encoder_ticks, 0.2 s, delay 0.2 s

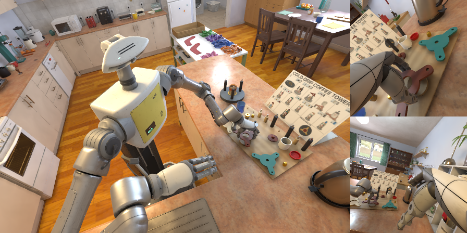R joints 11 71 10 138 -87 45 -157, 411 -168 416, 18 61 -77, 74 43 52, 104, tips 9 -10 133, 25 112 135, 7 113 135, -11 113 131. L joints 13 47 -38 122 9 -86 73, 544 312 56, 0 0 -100, -93 -36 0, 71, tips 12 -8 134, 25 -93 136, 7 -98 135, -11 -45 61. Torso joints 881. Base. Camera 529 -396 927, -40 58 -71, 88 45 -13
2168,2851,2165,3617,1053,2563,257,104,9,-10,133,25,112,135,7,113,135,-11,113,131,2196,2582,1611,3437,2148,1072,2879,71,12,-8,134,25,-93,136,7,-98,135,-11,-45,61,881,0,0,2048

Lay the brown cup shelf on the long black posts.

2167,2850,2165,3617,1053,2563,256,104,9,-10,133,25,112,135,7,113,135,-11,113,131,2100,2732,1734,3529,2260,1136,2844,57,13,-37,130,25,-81,135,7,-81,133,-11,-46,60,882,0,0,2048
